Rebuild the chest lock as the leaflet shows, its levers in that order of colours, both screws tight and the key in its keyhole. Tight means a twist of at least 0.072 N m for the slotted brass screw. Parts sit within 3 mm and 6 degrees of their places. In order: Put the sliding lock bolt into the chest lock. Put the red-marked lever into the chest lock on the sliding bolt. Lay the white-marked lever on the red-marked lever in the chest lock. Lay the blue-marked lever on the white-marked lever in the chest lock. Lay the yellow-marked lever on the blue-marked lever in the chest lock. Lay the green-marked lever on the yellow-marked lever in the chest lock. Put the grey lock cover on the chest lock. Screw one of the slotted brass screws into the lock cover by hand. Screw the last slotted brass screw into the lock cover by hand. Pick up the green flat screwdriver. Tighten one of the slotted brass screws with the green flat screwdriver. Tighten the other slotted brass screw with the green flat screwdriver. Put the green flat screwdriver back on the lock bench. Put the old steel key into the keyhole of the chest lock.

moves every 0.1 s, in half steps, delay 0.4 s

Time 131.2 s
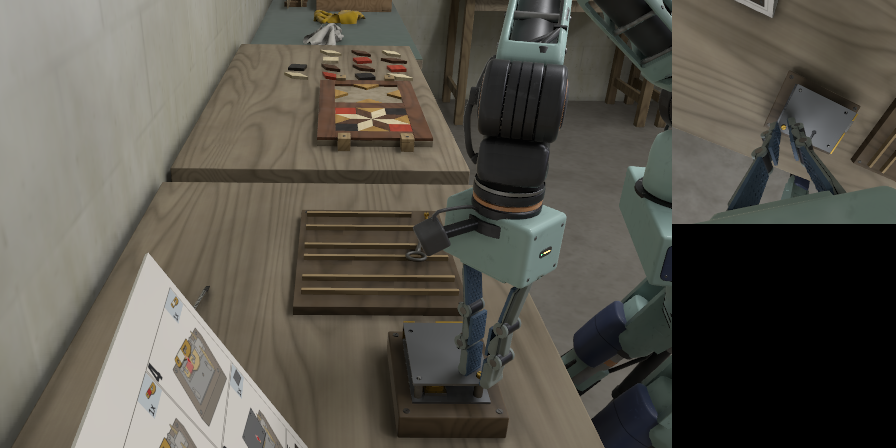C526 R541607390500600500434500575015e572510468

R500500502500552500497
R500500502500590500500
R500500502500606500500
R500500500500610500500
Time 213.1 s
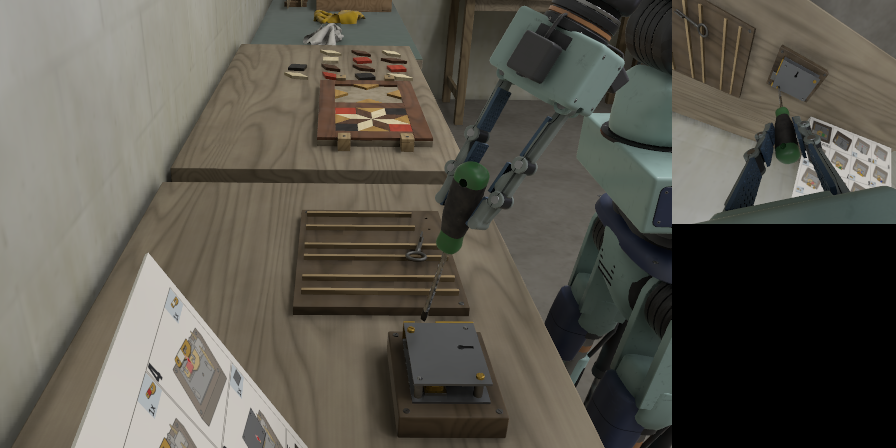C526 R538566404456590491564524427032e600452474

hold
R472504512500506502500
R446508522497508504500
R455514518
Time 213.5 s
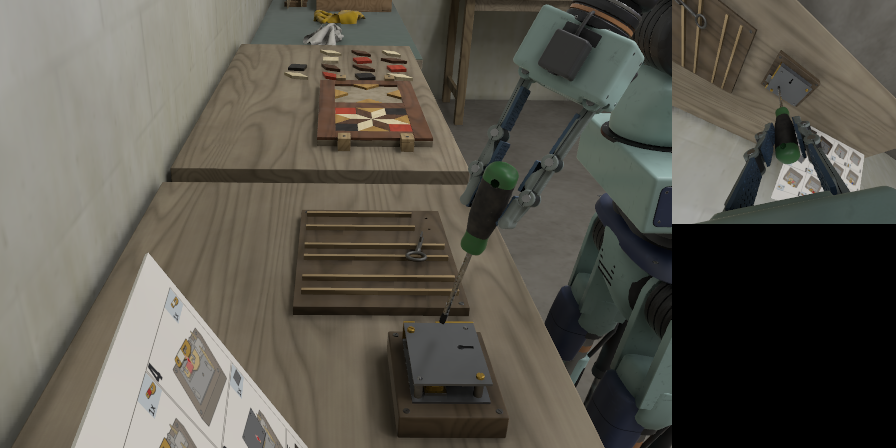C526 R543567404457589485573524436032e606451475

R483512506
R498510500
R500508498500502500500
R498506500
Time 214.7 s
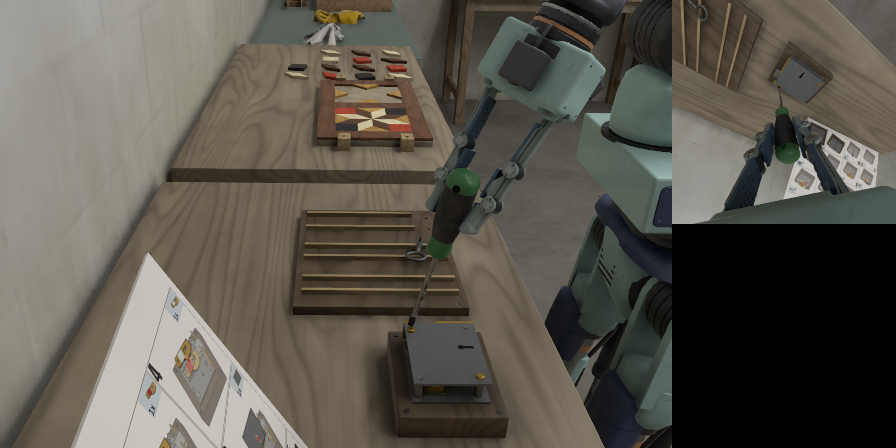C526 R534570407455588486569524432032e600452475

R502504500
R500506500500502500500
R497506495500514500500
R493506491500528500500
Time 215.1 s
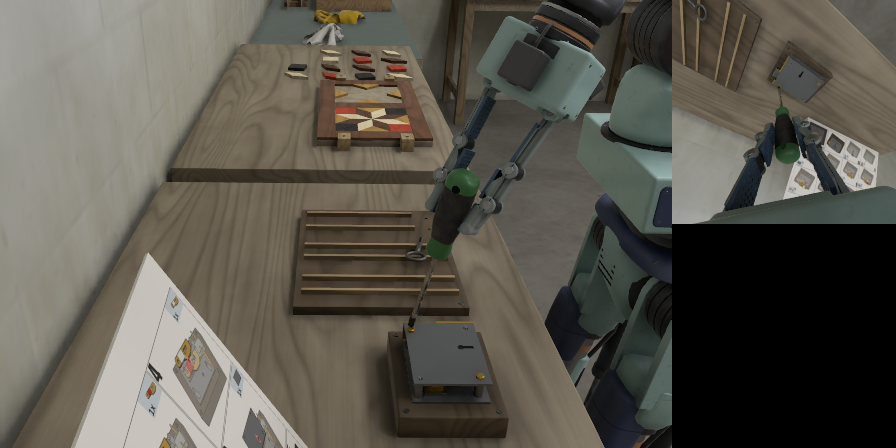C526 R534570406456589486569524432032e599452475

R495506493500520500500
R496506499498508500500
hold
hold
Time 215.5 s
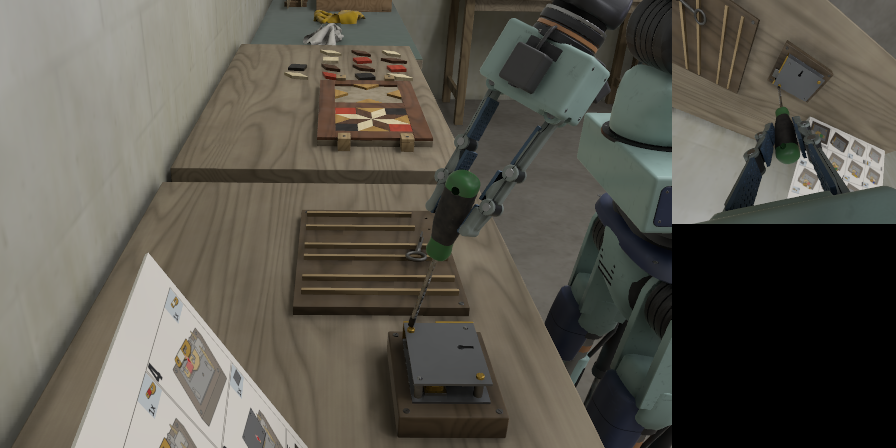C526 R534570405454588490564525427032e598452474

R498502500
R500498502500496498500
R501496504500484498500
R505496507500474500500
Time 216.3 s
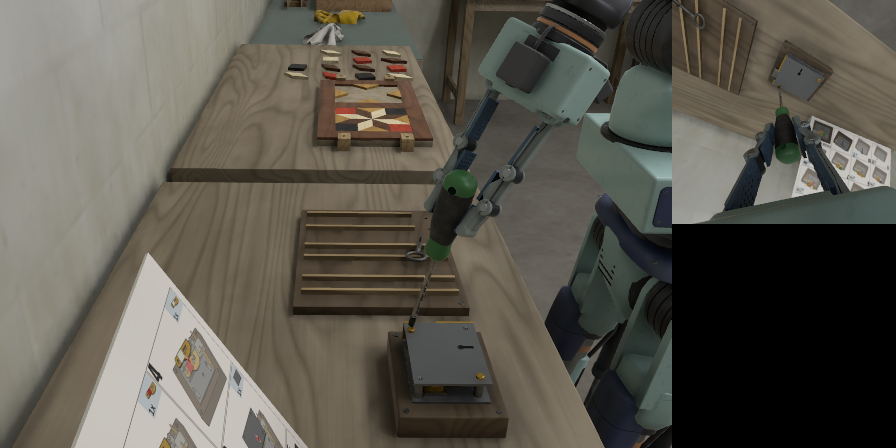C526 R534569405455589489565524428032e597453473

R495506493500520500500
R491506491498536500500
R493506493498528500500
hold
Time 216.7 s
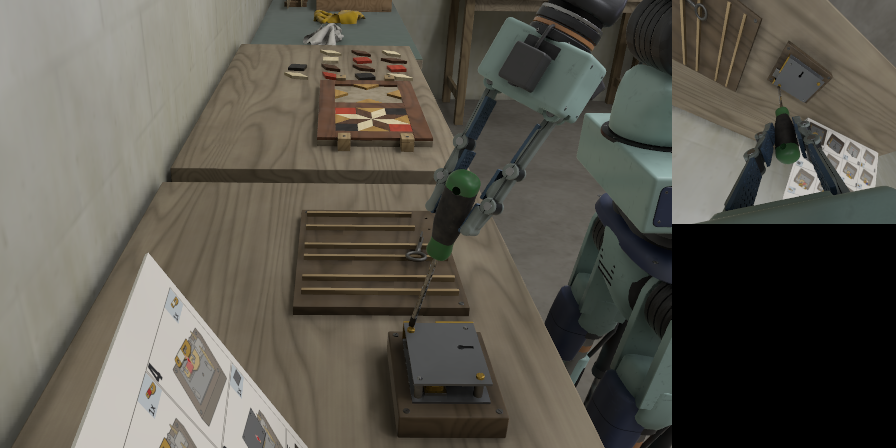C526 R534570406455588486569525432032e599452475

hold
R498500500
R500498500500498498500
R503496507500480500500
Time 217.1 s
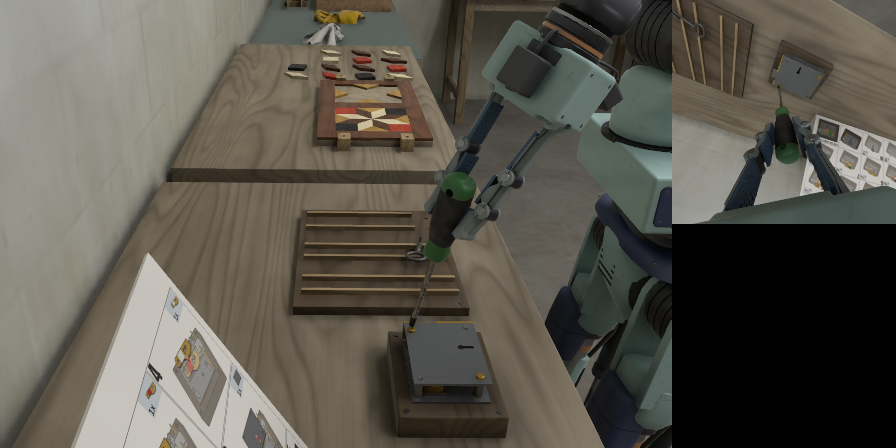C526 R533570404453588495556525421032e594454471

R506496511500464500500
R505498509500474500500
hold
R500506498
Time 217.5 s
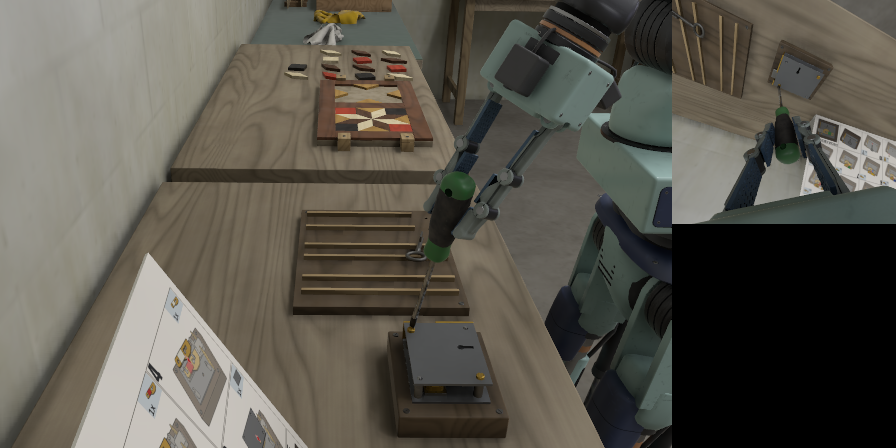C526 R533570404454589493558525423032e595454471

R500506498500504500500
R497504493498524500500
R490504488498544498500
R492504489500534498500
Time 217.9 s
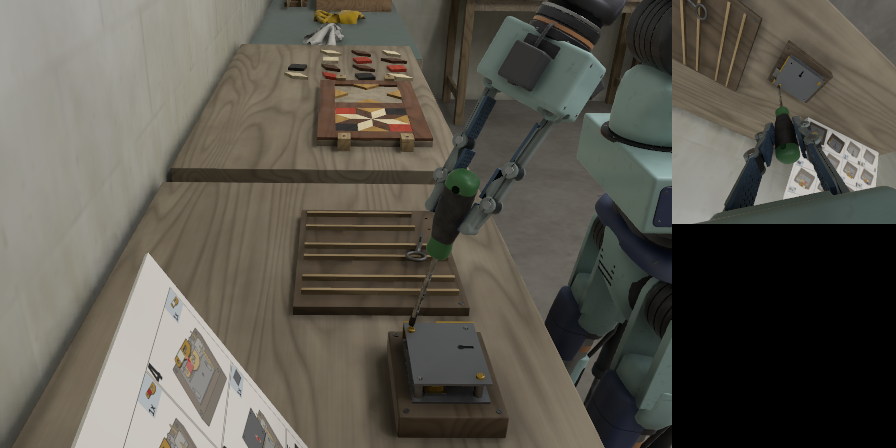C526 R534570406455589486569525432032e599452474

hold
hold
hold
R498500498
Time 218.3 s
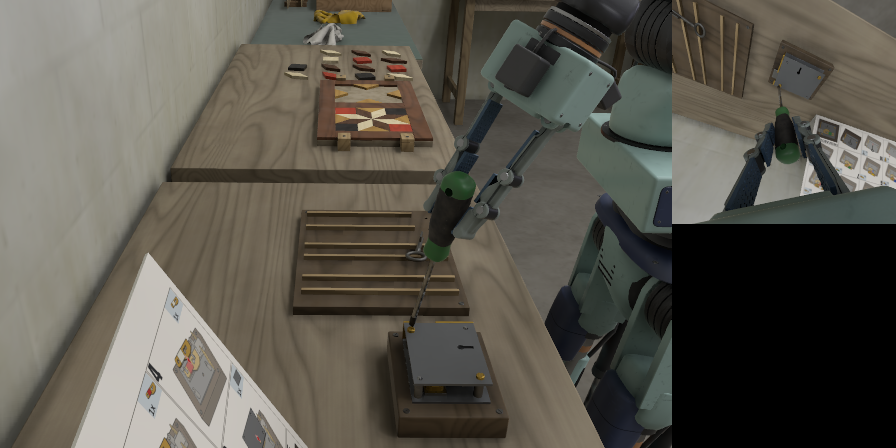C526 R533570404453588497554526420032e595454471

R500498500498496500500
R505496507498476500500
R508496513500456500500
R506498511500466500500
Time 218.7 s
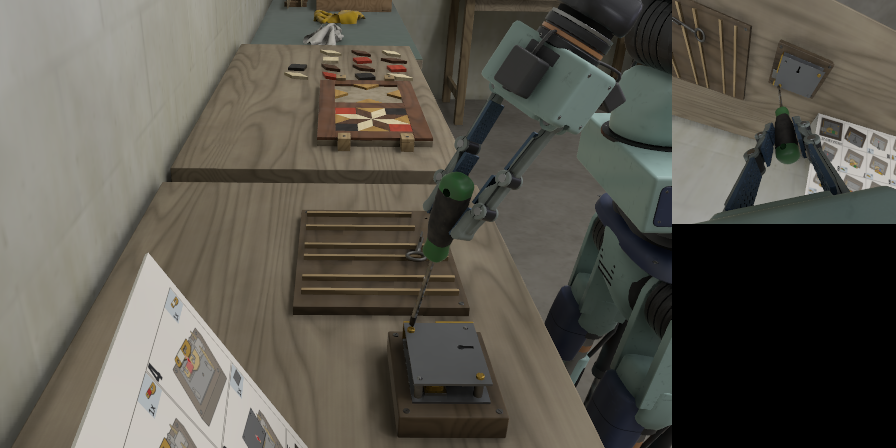C526 R533570404453588497552525419032e593454470

R502502502
R500506498
R498506498502506500500
R493504493500530500500e460512484
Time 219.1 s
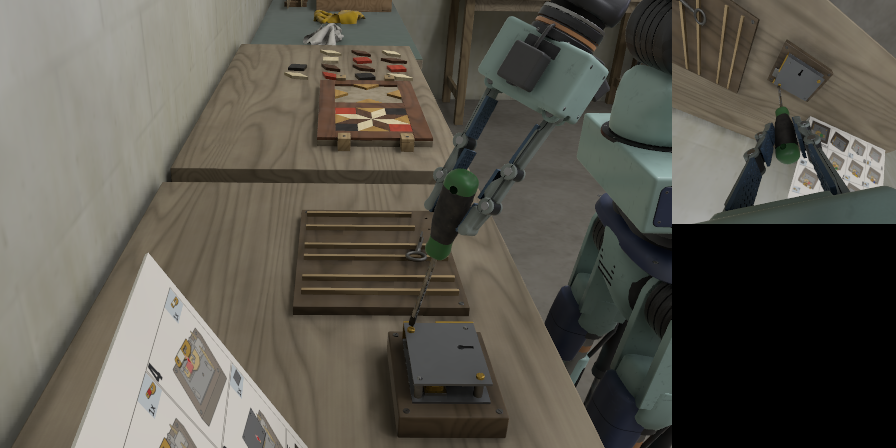C526 R534569406455588487568524431032e598452474

R488504486500552500500
R490504486500540500500
hold
hold
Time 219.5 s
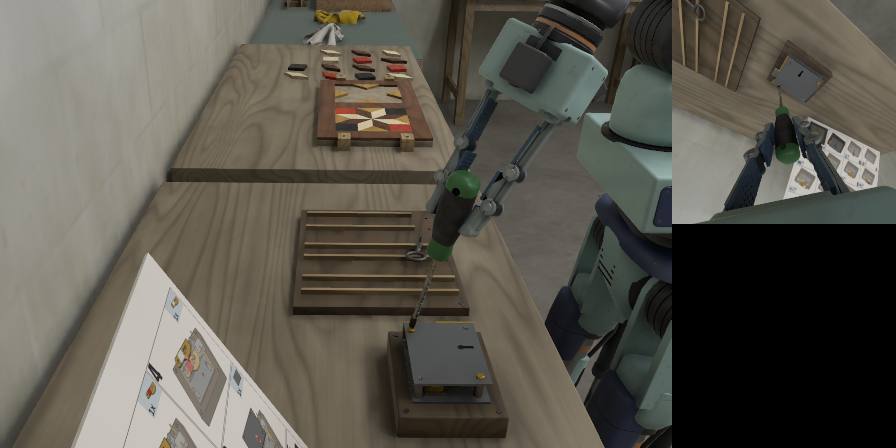C526 R534570405454588488566525429032e599452474

hold
R498500498
R500496500498496498500
R507496509496470497500
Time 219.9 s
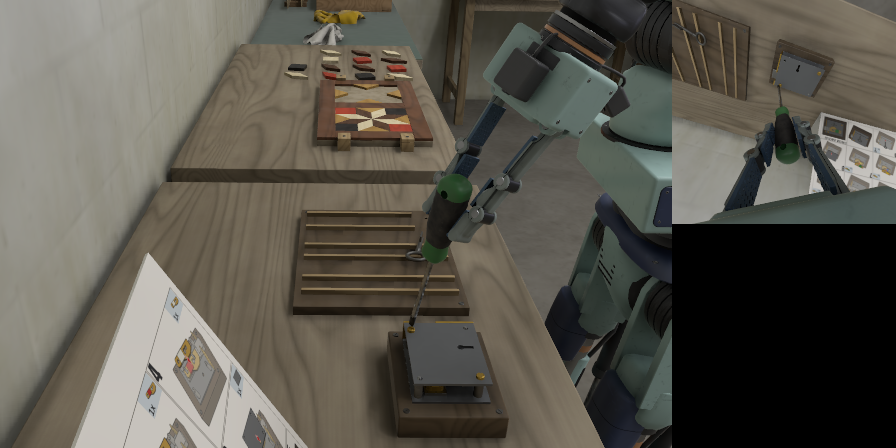C526 R533570403452588500549526417032e590455469

R512496516498448500500
R508498513500462502500
hold
R500506498502498498500
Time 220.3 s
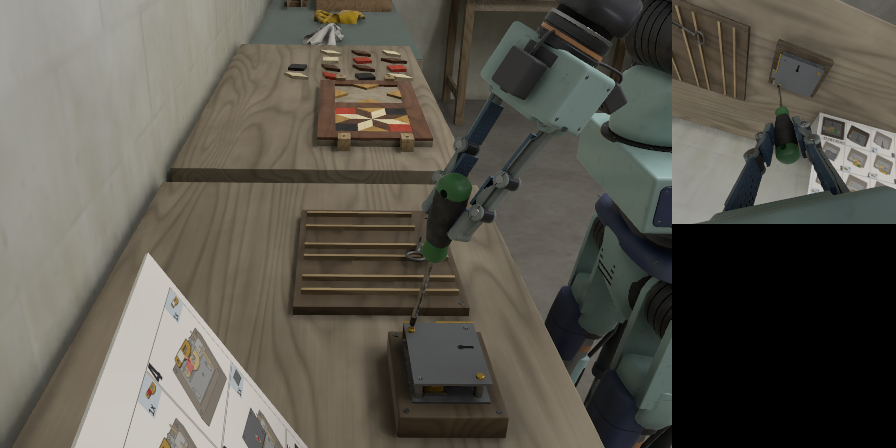C526 R533570403454589497553525419032e591455470

R498506498500506498500
R493504491500536500500
R489504482500560500500
R490504482500546500500
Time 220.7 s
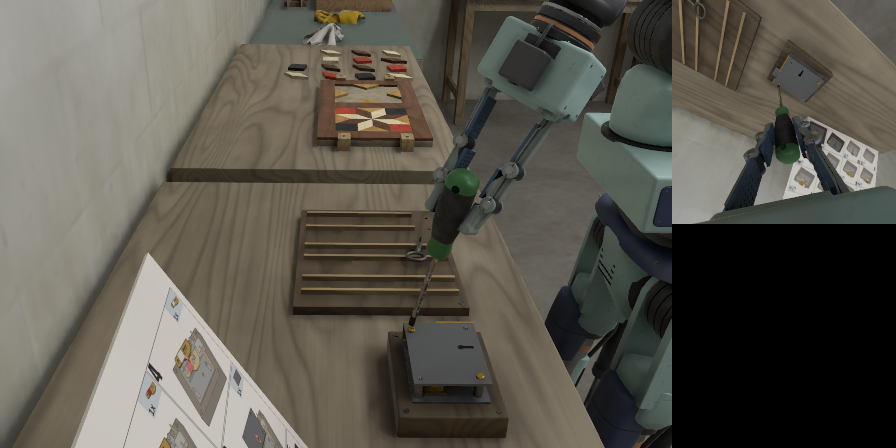C526 R534570405455588486569525432032e599452475

R495502493
hold
R500498502
R498500500498502500500
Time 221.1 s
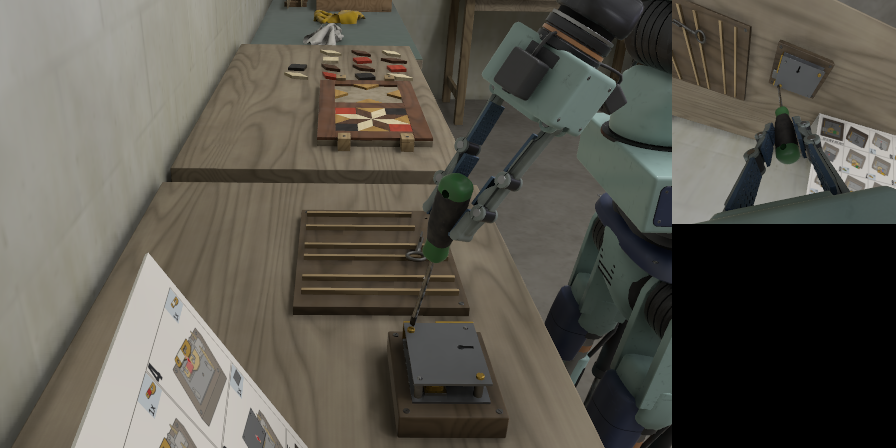C526 R533570403453588501548526416032e592455470

R491498509491506495500
R485496518483512489500
R482494526481514489500
R482496526483514489500
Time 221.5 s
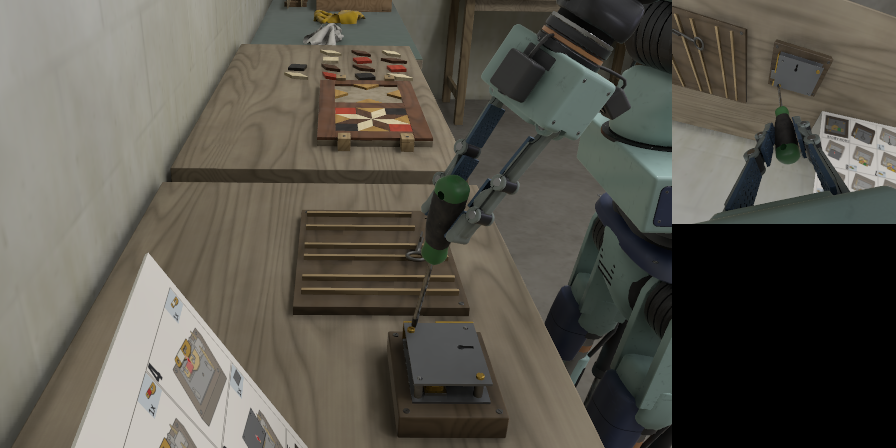C526 R532570403453588501545525414032e590456468

R484498526483514489500
R484498526483514491500
R489498517489510494500
hold
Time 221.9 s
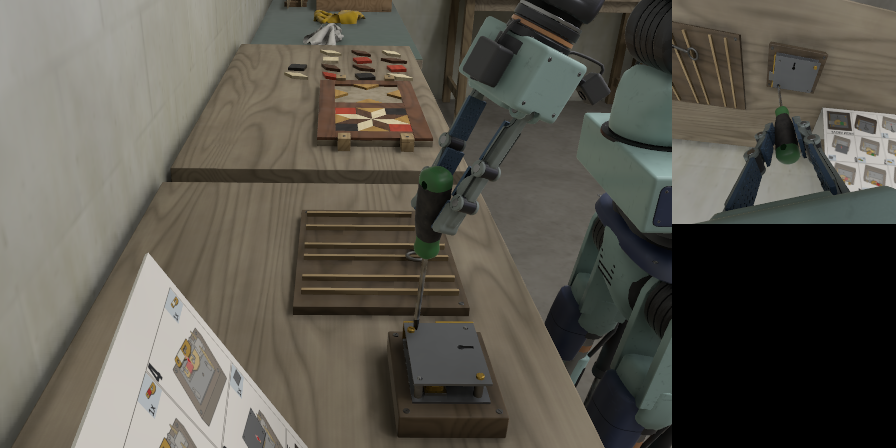C526 R529570407459591494538511408032e592454472

R500500498
hold
R500500500500504500500
R500500498500526500500
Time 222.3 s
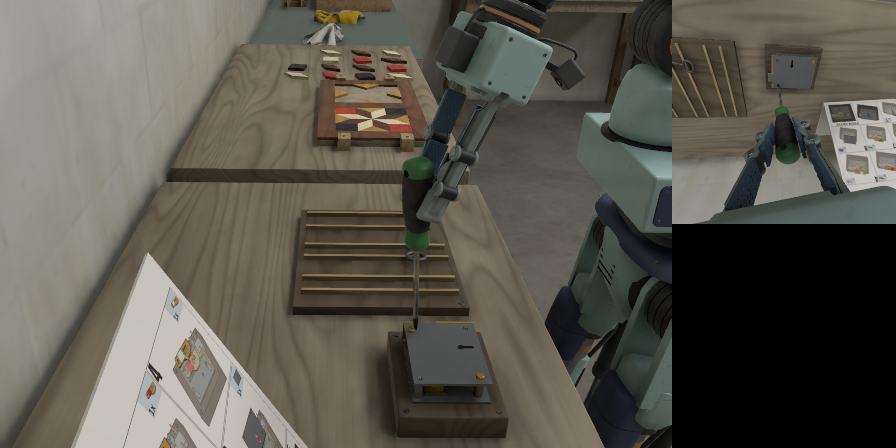C526 R526569411464593488531500405032e594453477

R501500496500550500500
R501500494500560502500
R501500496500562500500
R499500496500562500500e462518470
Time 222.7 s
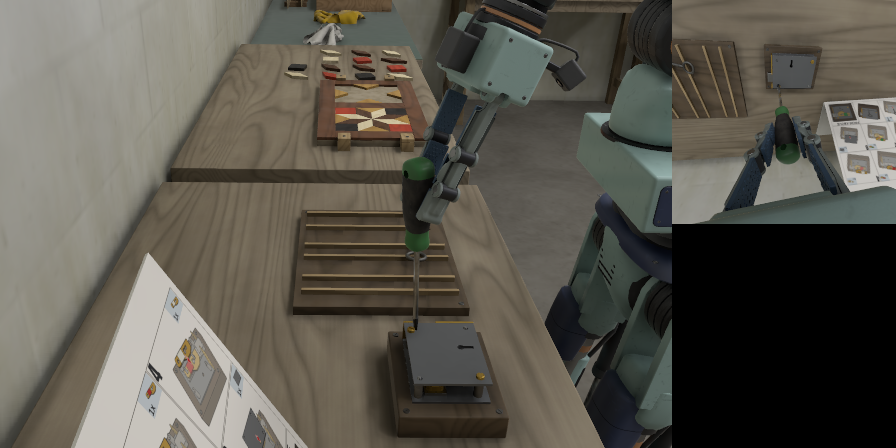C526 R526569411464593490527500404032e594453476

R499500496500562500500
R498500498500562500500
R498500498500558502500
R500500498500536502500
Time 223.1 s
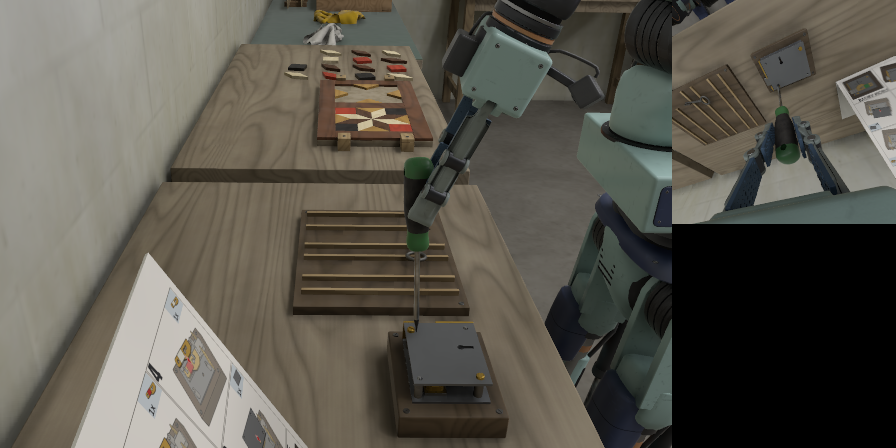C526 R527569410463593508482501402032e589455470

R500500500
hold
hold
hold
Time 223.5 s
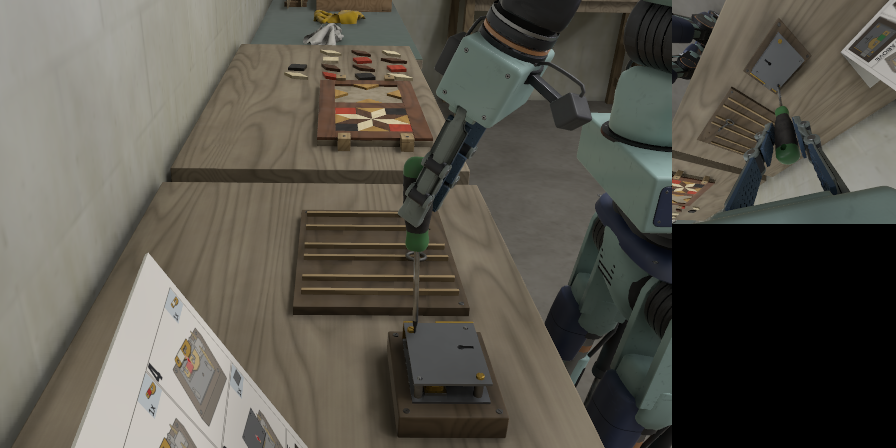C526 R526569409469592523442501419032e582460462

hold
R498500500500528500500
R498500498500554500500
R499502496500540500500
hold
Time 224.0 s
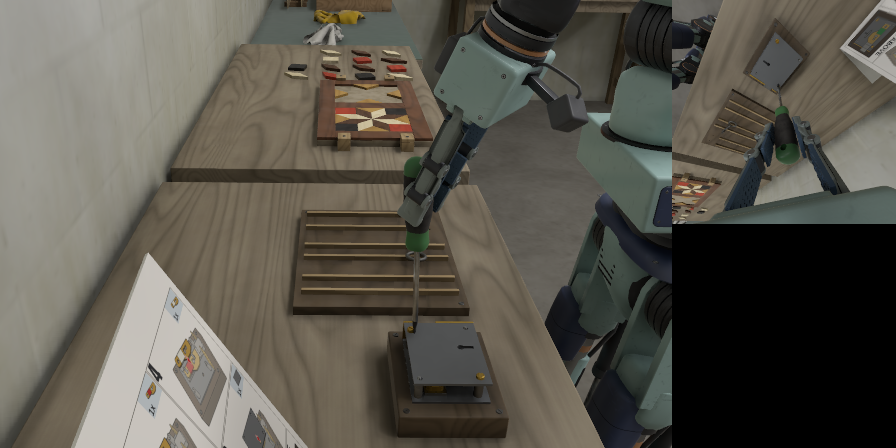C526 R526569410470592523440501420032e581461462

hold
hold
R496500499500530500500
R496500497500554500500
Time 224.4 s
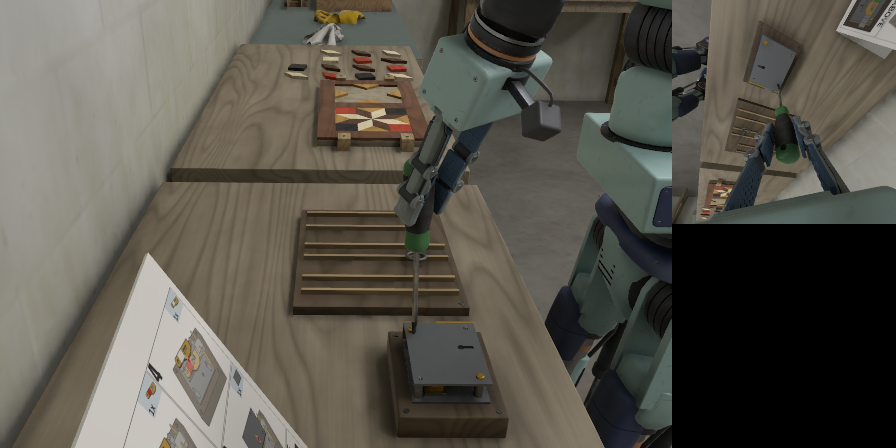C526 R526569409477592531422501438032e577464457

R496500497500538500500
R500500500500514502500
R502500502500502502500
hold
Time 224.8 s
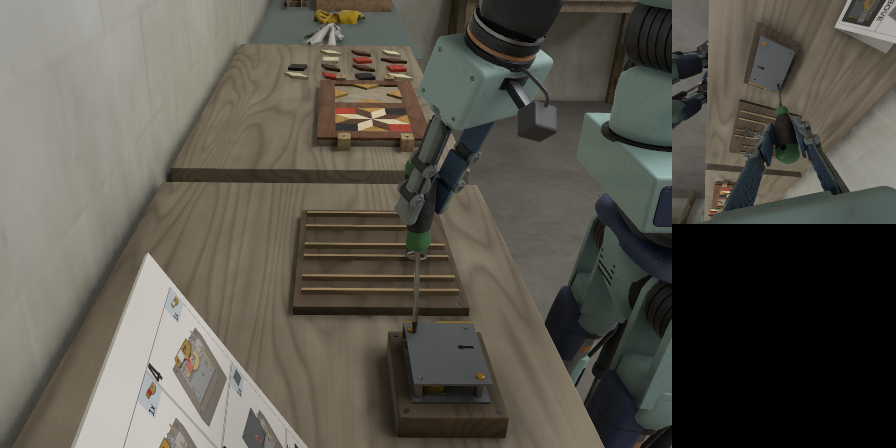C526 R526569409479592532417501445032e577465456

Re493502507
R500500500e482506511
Re477508517
Re473512518
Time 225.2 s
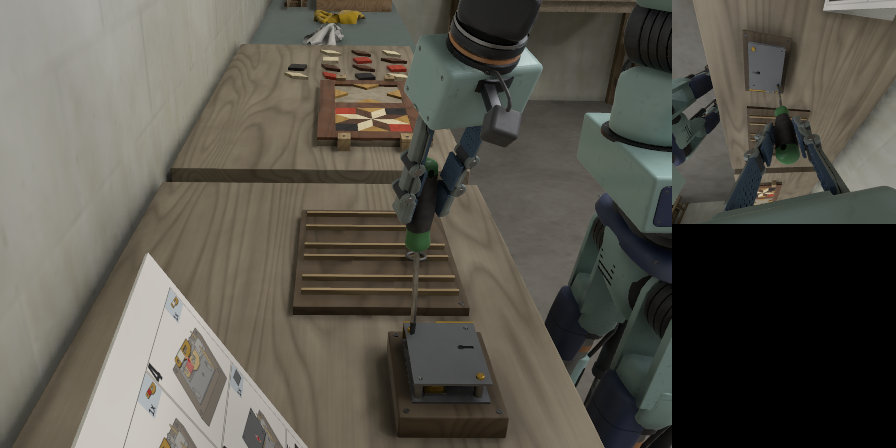C526 R526569409485592535408500461032e574467454

Re471514520
R500498500e473512518
R500490500e488504512
R500484500500494500500
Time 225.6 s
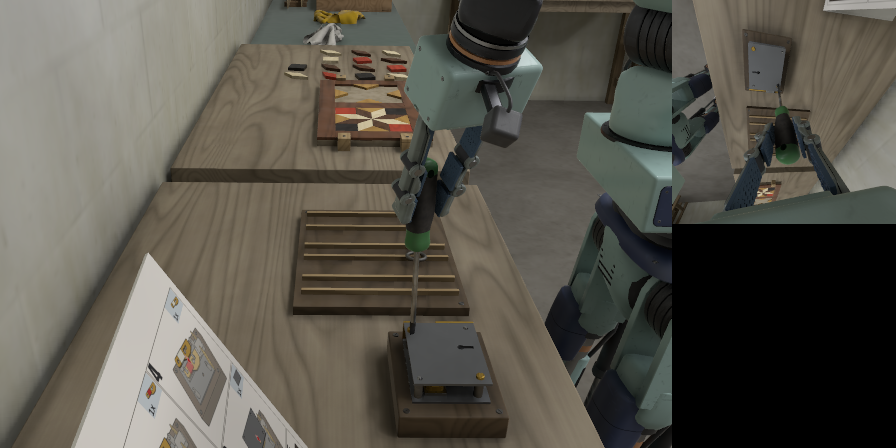C526 R526569409485592535408500460032e571468456

R497478504500468498500
R497478504503442496500
R500484498507432497500
R506494489509432497500e513486518
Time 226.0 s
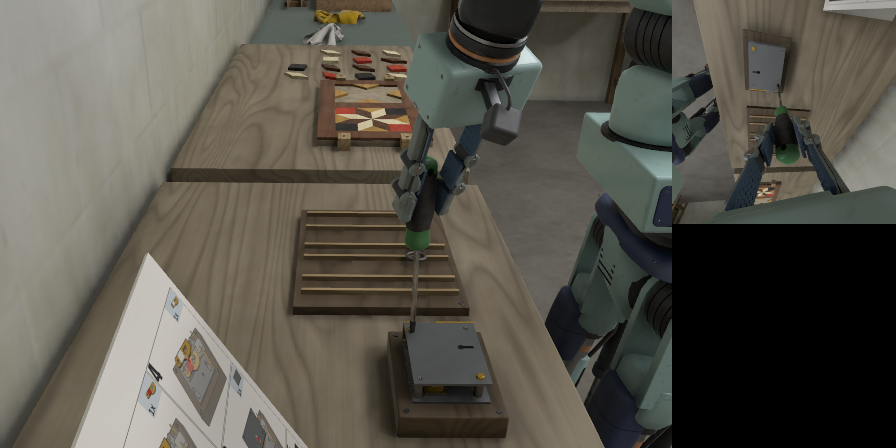C526 R526569409485592536408501460032e566470460

R509500481510432498500e510490518
R513500482509434497500e516488516
R519500483509432497500e521484519
R523500483510432499500e523482522
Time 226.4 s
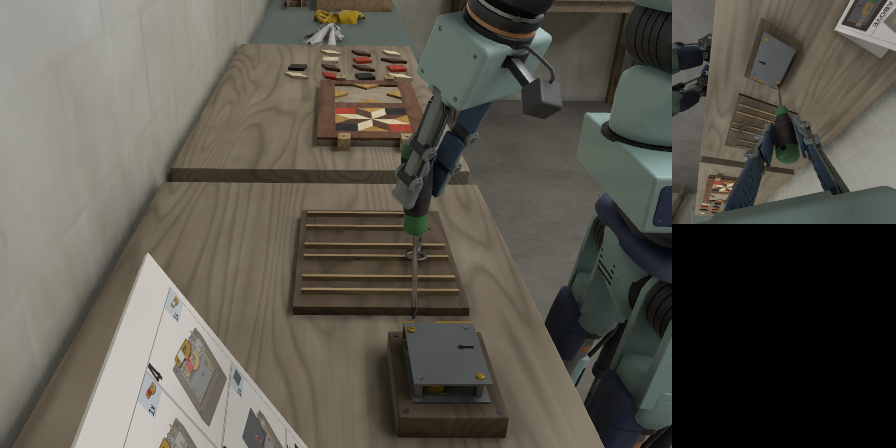C526 R525564409475592530429503430032e571465464

R525500483510432501500e527480524
R528502488510432503500e532478527
R531502493510432503500e540476532
R533500495508434503500e548476533
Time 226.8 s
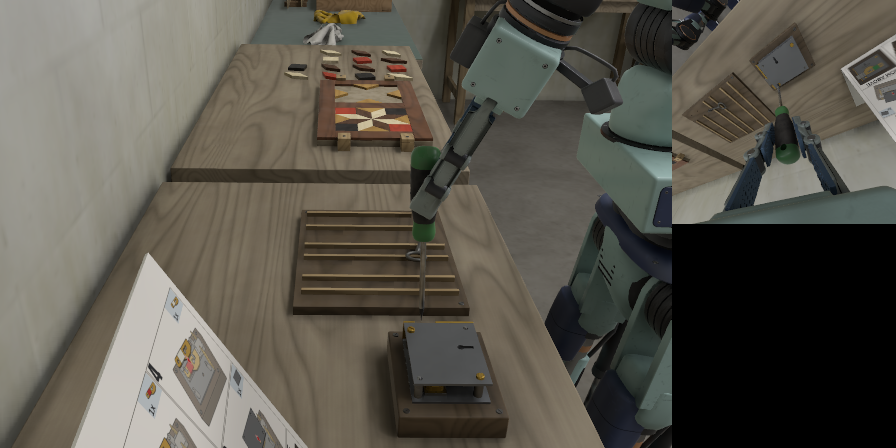C526 R528565405463591520473510404032e575463468

R535502499507432505500e557474537
R536504503507432507500e554478542
R529504508505438505500e548484544
R522506513504444503500e529492551
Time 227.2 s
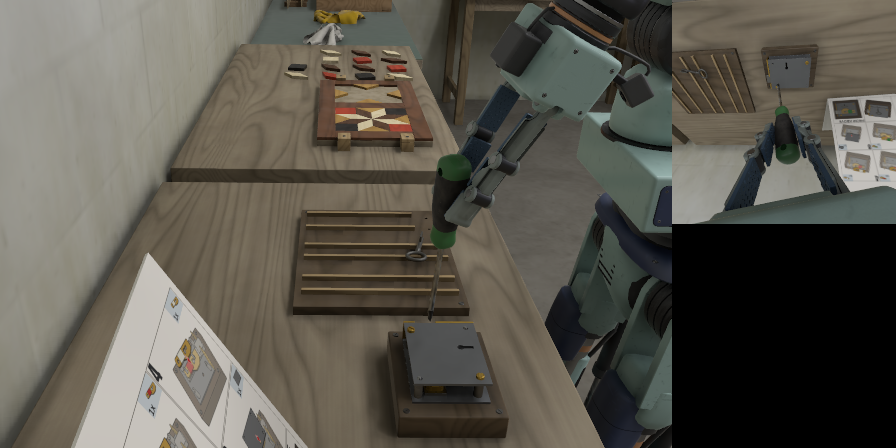C526 R534565403454589504524517404032e582458474

R515506510502462502500e501500547
R503502507500484502500e492504525
hold
hold
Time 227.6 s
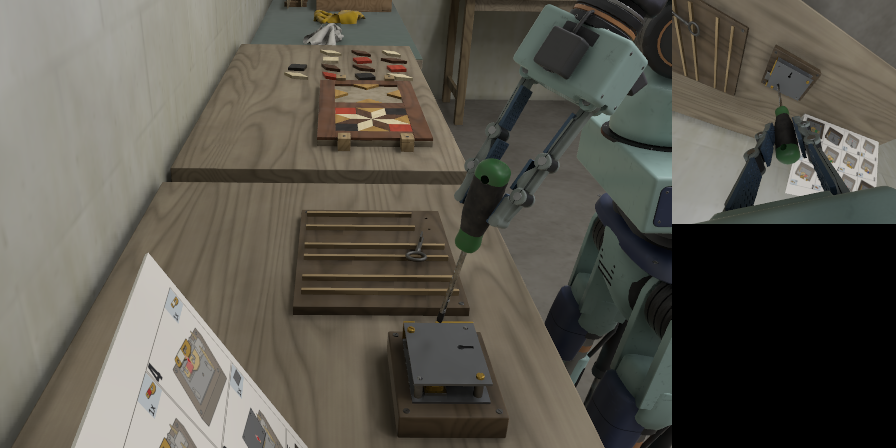C526 R541566403453587484567523429032e594453482

R500498500
R500498500500500500500
R493500503
R466504513500506500500
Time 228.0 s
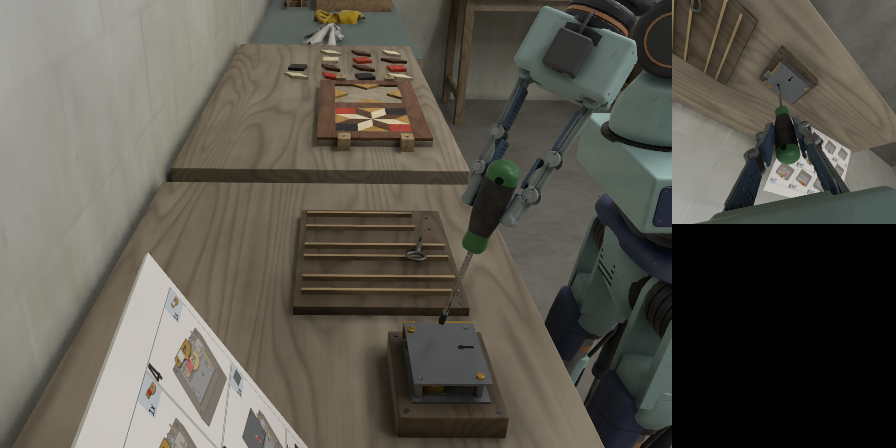C526 R543567405456587476578524442032e594453489

R446508520500510500500
R460512512
R485512504
R498508500
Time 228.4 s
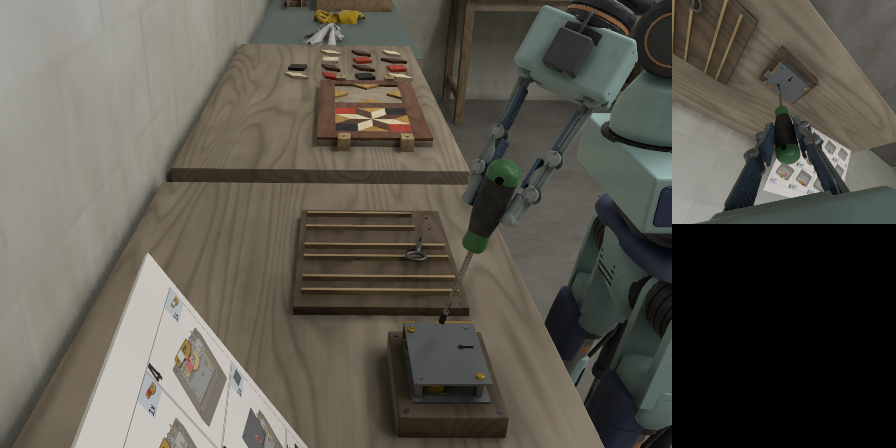C526 R543567405456587477578524442032e594453489

R500506498
R498504500
hold
R500502500
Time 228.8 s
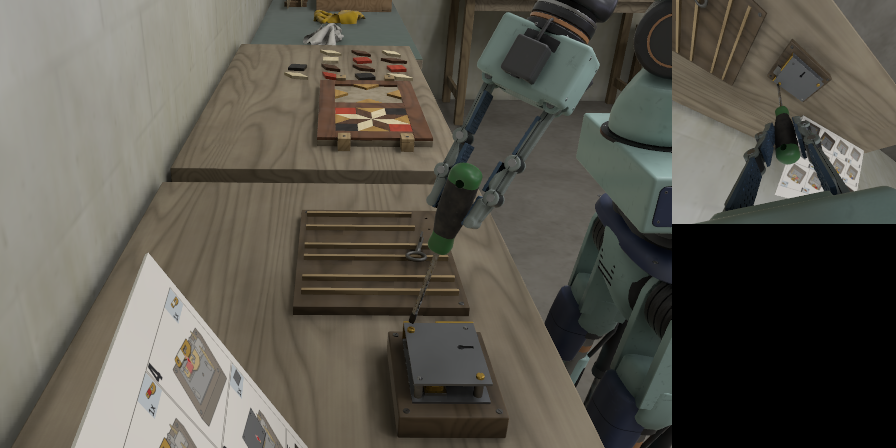C526 R535569408455587479575524439032e590455488

hold
hold
R500498500
R498496500
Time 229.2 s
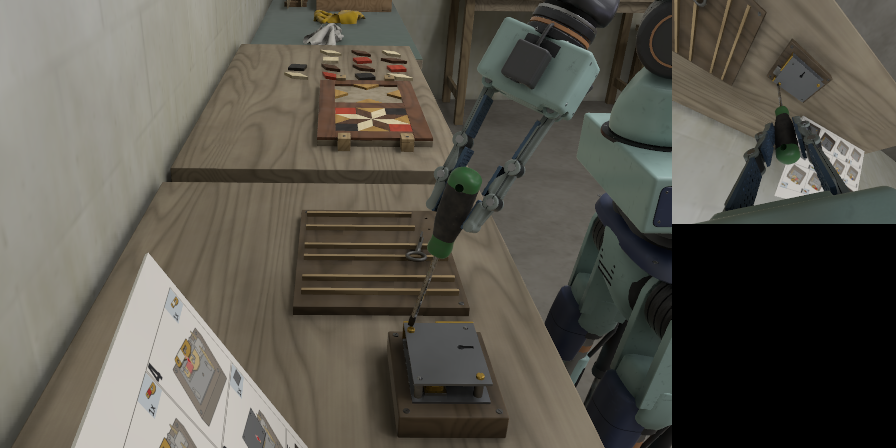C526 R535570407455587479575524439032e589455487

R499496496
R501498494
R501500496
hold
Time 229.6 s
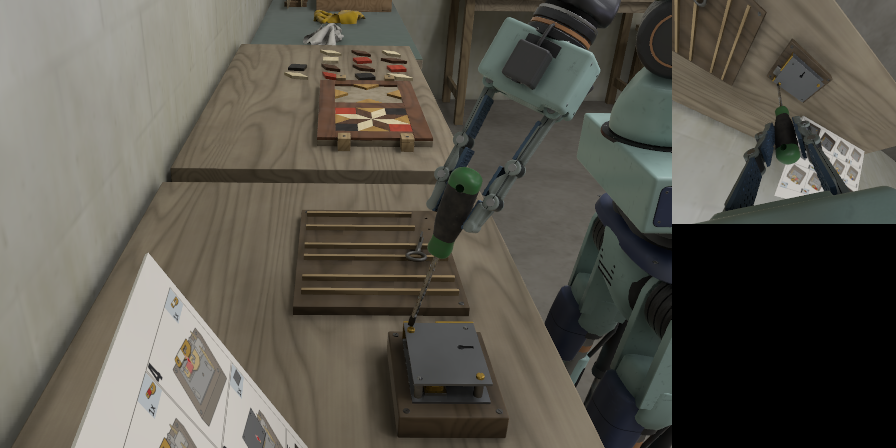C526 R535570407455587479575524439032e590455487

hold
hold
hold
R500500500
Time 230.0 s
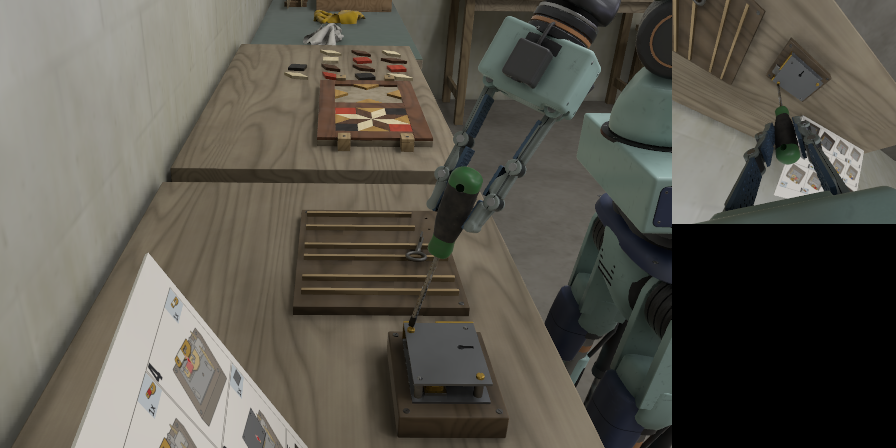C526 R535569407455587479575524439032e589455487

R500502500
R500504500
R500506500500502500500
R499504496500516500500
R495502491500530500500
R494502489500536498500
R493502491498534500500
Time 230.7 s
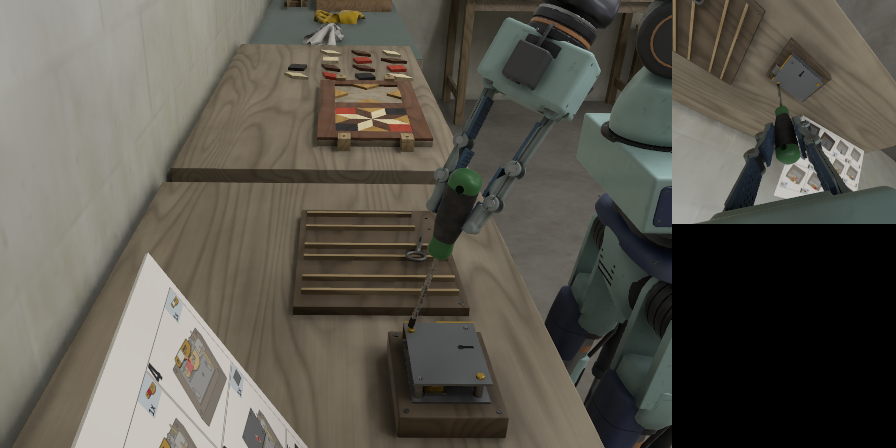C526 R535570406455587479575524439032e589455487

R497500493498520500500
hold
hold
hold
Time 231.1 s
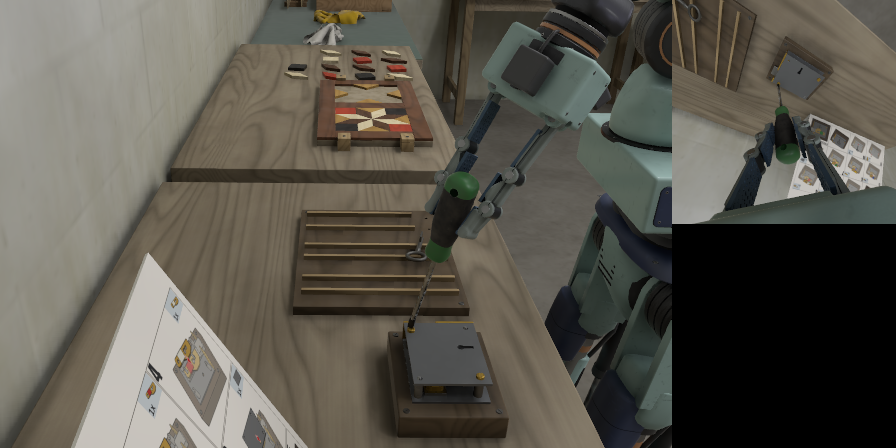C526 R534570405452587488562524426032e586456481

R489498506493506493500
R480496515488514488500
R476496523484516485500e496500538
R478498525484514487500
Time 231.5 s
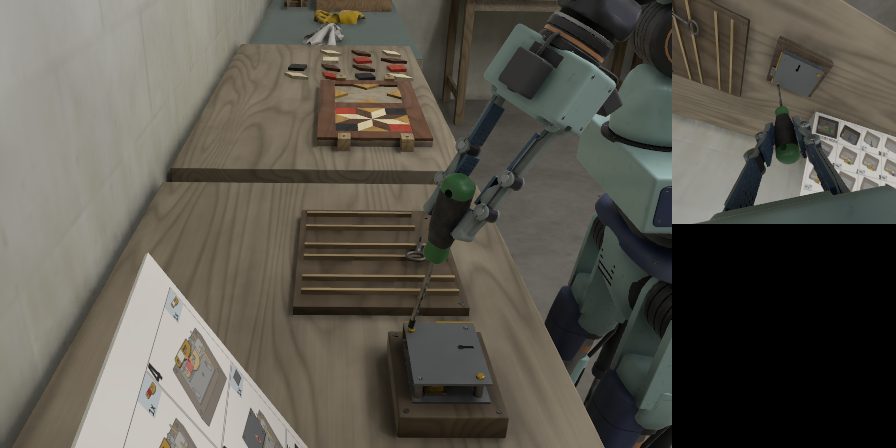C526 R533570404451587492556524420032e584457478

R480500525484516487500
R482502524485516490500
R490502515491510495500
hold
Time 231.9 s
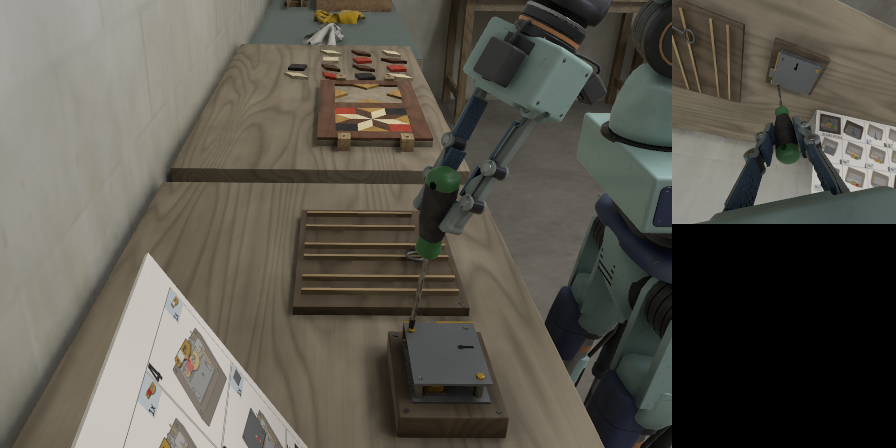C526 R530569407457590488551513415032e583457484

hold
hold
R498502500500528500500
R499504496500558500500
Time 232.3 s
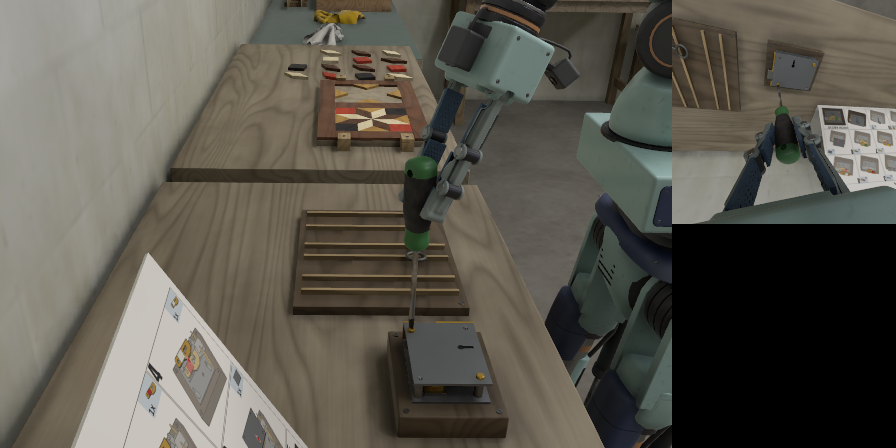C526 R527569411463591482542499409032e583457491

R501504494502570500500e485506437
R501504496500572500500
R498504500498572500500
R498504498498572500500
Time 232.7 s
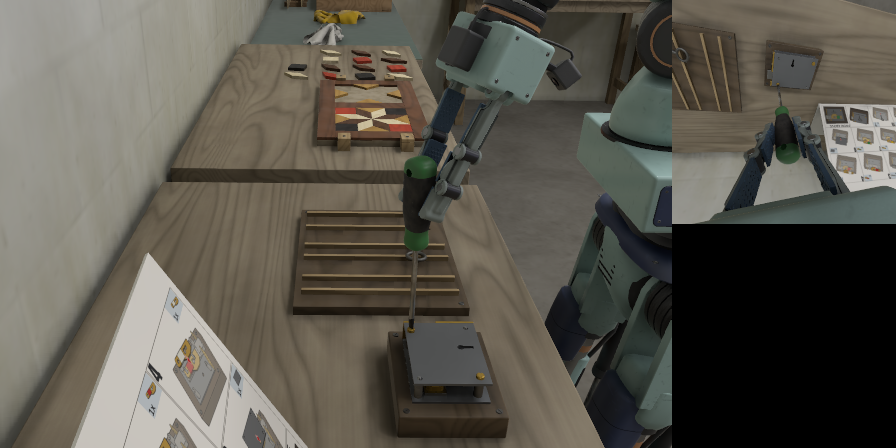C526 R527569411462591485535499406032e584457488

R498504498498572500500e458528453
R498504498498568502500
R500504500498544502500
R500504502
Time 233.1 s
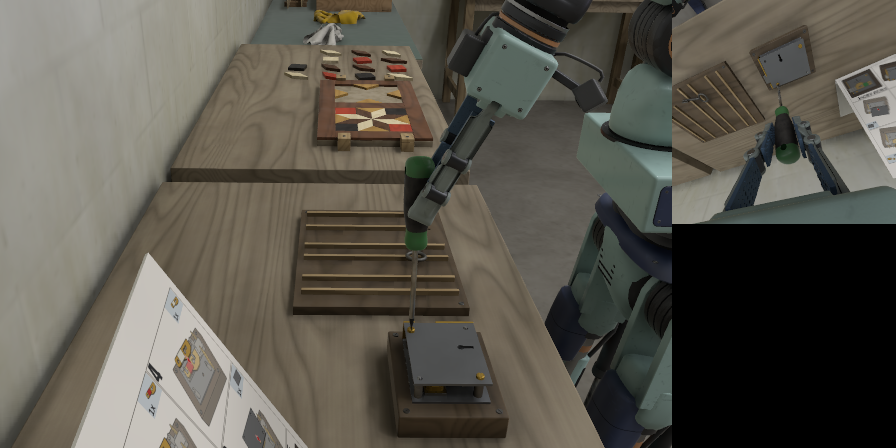C526 R527569410460591508482501402032e579459475

hold
hold
R498502500500496500500
R498498500500492500500
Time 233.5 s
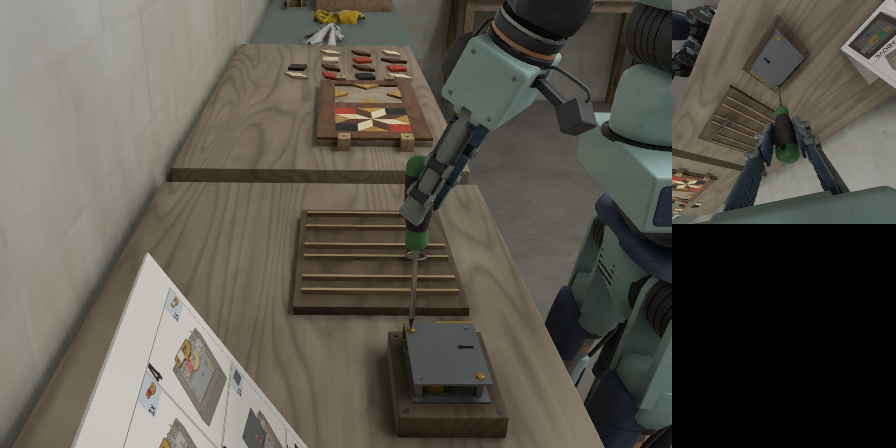C526 R527569409467591525442501418032e573464466

R498492502500494500500
R500482502500496500500
R500468500500492500500
R500462500500490500500
